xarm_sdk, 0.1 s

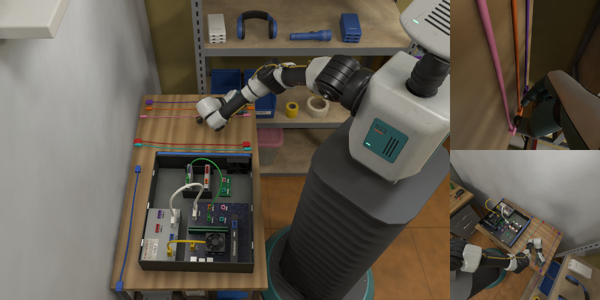R -113 -608 13, -59 57 -57, -70 -71 3, 10, tips 15 29 125, 15 64 125, 6 44 75, -10 40 66, -21 39 59. Base. Camera 735 111 1215, -42 -42 -81, -70 71 0
arm.set_servo_cartesian([-113.4, -608.3, 13.3, 177.0, 55.1, -47.2])
arm.set_gripper_position(85)
arm.move_thumb(15.3, 29.0, 124.7)
arm.move_index(15.2, 63.6, 125.2)
arm.move_middle(6.2, 43.6, 74.6)
arm.move_ring(-9.9, 40.1, 65.8)
arm.move_little(-21.3, 39.1, 59.4)
base.move(0.0, 0.0, 0.0)

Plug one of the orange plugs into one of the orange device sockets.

arm.set_servo_cartesian([-117.1, -608.2, 12.6, 177.1, 55.1, -47.2])
arm.set_gripper_position(86)
arm.move_thumb(15.4, 28.9, 124.7)
arm.move_index(15.0, 64.2, 125.3)
arm.move_middle(6.1, 43.5, 74.5)
arm.move_ring(-10.0, 40.5, 66.3)
arm.move_little(-20.5, 39.1, 59.1)
